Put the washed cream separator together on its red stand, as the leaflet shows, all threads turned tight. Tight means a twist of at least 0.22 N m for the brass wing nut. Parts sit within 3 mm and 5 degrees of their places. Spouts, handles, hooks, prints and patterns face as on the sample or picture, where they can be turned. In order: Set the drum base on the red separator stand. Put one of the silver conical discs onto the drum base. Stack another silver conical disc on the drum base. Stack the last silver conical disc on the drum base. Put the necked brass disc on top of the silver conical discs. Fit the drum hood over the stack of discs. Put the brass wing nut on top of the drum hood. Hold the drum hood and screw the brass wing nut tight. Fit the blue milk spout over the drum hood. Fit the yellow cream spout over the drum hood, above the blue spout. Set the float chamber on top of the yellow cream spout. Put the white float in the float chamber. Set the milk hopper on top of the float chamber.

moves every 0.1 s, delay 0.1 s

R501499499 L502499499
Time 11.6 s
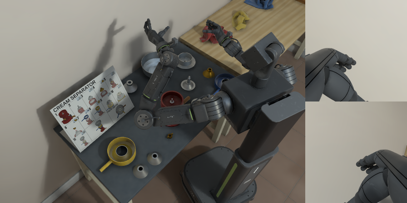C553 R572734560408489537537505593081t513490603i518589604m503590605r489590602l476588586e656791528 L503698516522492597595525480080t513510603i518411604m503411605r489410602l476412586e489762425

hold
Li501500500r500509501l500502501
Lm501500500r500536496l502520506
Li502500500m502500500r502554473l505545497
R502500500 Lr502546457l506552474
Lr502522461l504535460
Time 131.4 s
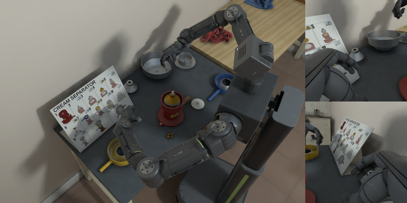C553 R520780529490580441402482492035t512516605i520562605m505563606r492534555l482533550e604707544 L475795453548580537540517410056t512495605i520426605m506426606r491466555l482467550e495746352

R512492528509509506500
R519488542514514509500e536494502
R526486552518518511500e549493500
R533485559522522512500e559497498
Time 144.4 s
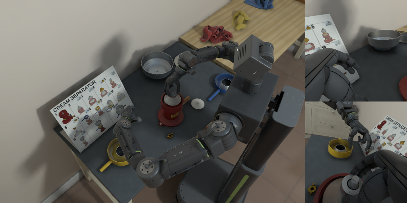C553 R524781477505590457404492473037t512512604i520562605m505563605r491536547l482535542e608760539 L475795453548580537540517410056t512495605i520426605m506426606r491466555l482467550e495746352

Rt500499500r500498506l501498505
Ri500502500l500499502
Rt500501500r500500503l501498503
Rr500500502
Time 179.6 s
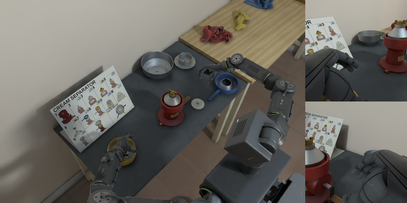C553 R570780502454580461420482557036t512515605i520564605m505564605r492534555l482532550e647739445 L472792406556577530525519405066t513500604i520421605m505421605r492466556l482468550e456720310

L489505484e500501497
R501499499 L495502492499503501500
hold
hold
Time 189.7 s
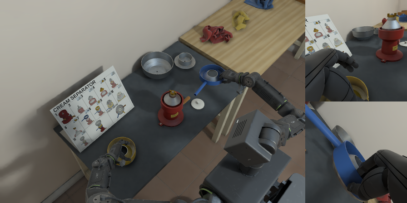C553 R596790507483592535423465554000t513534603i517545605m504544604r490546603l477554591e664762418 L466794399556579523516517403066t513500604i520421605m505421605r492466556l482468550e456719309

R452459475500489501500
R452460475501488501500
R452461473501488501500
R452462472500488501500
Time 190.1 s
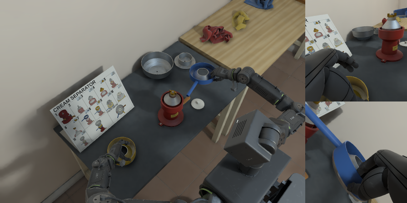C553 R580777499479592533417465544000t513534603i517545605m504544604r490546602l477554591e663757424 L466794399556579523516517403066t513500604i520421605m505421605r492466556l482468550e456719309

R451464470500489501500e492467526
R450467468500489501500t501522490r500496498l500499500e490459528
R450471465500489501500e488453528
R451475463500489502500e482470525
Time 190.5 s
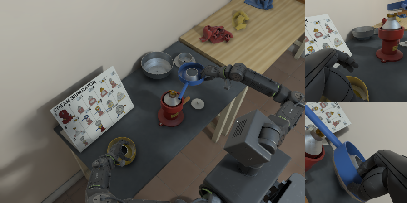C553 R564767490475592529412466534000t513534604i517545605m504544604r490546602l477553591e660747433 L466794399556579523516517403066t513500604i520421605m505421605r492466556l482468550e456719308

R454479463500489502500e476495521
R458483465501490502500
R463488469501491501500
R469495475501492501500
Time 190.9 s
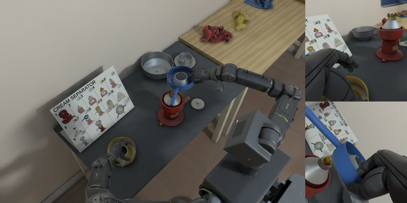C553 R549761479472592526409465524000t513534604i517545605m504544604r489546602l477553591e654741440 L466794399556579523516517403066t513500604i520421605m505421605r492466556l482468550e456719308

R477506481500494501500
R485517487500495501500
R492526492500496501500
R497532495
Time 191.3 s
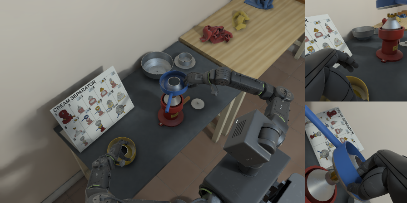C553 R541765473470592524408465517000t513534604i517545605m504544604r489546602l477553591e646750442 L466794399556579523516518403066t513500604i520421605m505421605r492466556l482468550e456719308

R500535497
R501537498
R501534499
R501528499
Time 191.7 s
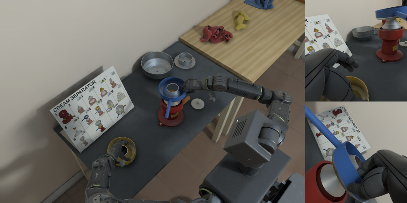C553 R541775473469592524408465516000t513534604i517545605m504544604r489546602l477553591e647753440 L466794399556579523516518403066t513500604i520421605m505421605r492466556l482468550e456719308

R501519499
R501510498
hold
hold
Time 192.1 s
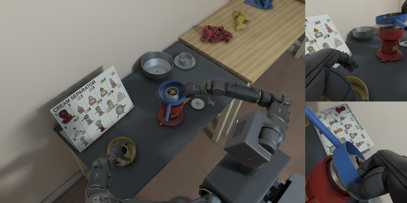C553 R541782473469592524408465516000t513534604i517545605m504544604r489546602l477553591e647756439 L466794399556579523516518403066t513500604i520421605m505421605r492466556l482468550e456719308

hold
hold
R501499499501498502500
R501500499501496503500t500521490m500496498r501495498l500499500
R502501499501493504500
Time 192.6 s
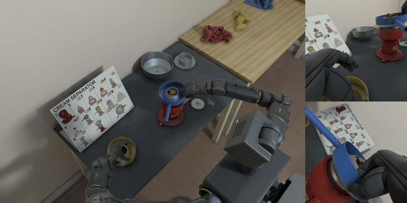C553 R541782473469592524408465515000t513534604i517545605m504544604r489546602l477553591e648756439 L466794399556579523516518403066t513500604i520421605m505421605r492466556l482468550e456719308

R503502499501492504500
R503502499501491504500
R503502499501491504500
R503502499501493504500
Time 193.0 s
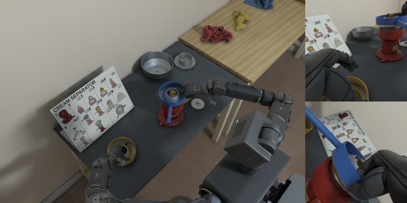C553 R542783473464591522408462507000t513534604i517545605m504544604r490546602l477553591e649754439 L466794399556579523516518403066t513500604i520421605m505421605r492466556l482468550e456719308

R502503499
R502504499
R501505498
R501505498
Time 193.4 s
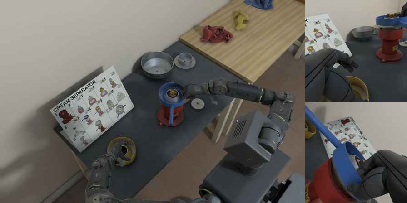C553 R542784473460589520409459501000t513534604i517545605m504544604r490546602l477553591e650752439 L466794399556579523516518403066t513500604i520421605m505421605r492466556l482468550e456719308

R500505498
R500505499
R500505499
R501505499
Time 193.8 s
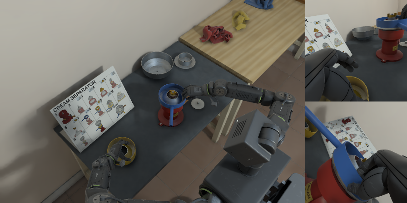C553 R542786473460589520409459501000t513534604i517545605m504544604r490546602l477553591e650753438 L466794399556579523516518403066t513500604i520421605m505421605r492466556l482468550e456719308

R501505498
R501505498
R501506498
Ri500488495l501498500
